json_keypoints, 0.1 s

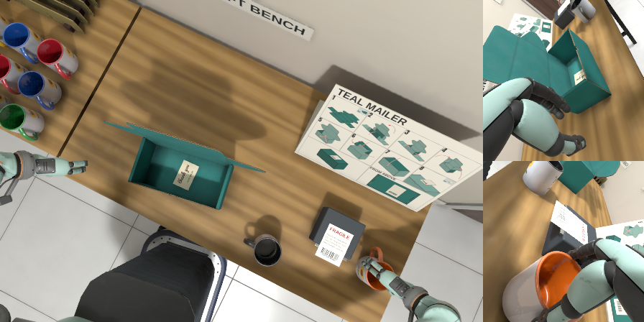R 385 -608 83, 0 0 -100, 49 87 0, 81, tips 12 -8 104, 18 89 104, 3 83 106. L 417 266 207, 12 5 -99, -35 94 0, 35, tips 12 -15 105, 17 -63 106, 4 -62 105. Base. Camera 478 -181 1090, 10 4 -99, 31 -95 -1
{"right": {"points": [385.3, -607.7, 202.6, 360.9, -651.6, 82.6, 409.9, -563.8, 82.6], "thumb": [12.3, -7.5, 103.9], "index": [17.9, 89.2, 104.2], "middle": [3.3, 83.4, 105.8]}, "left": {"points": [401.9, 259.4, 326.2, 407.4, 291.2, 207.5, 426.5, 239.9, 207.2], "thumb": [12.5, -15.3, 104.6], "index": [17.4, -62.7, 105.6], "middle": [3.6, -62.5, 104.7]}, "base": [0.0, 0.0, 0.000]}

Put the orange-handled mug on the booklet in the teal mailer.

{"right": {"points": [386.1, -607.1, 221.6, 366.5, -642.2, 101.6, 405.8, -571.8, 101.6], "thumb": [13.3, 22.0, 106.9], "index": [16.9, 66.2, 108.2], "middle": [3.3, 72.4, 105.3]}, "left": {"points": [402.4, 258.9, 326.3, 407.8, 290.6, 207.5, 426.9, 239.5, 207.2], "thumb": [12.5, -15.1, 103.8], "index": [17.4, -62.7, 105.7], "middle": [3.6, -62.3, 104.7]}, "base": [0.0, 0.1, 0.000]}
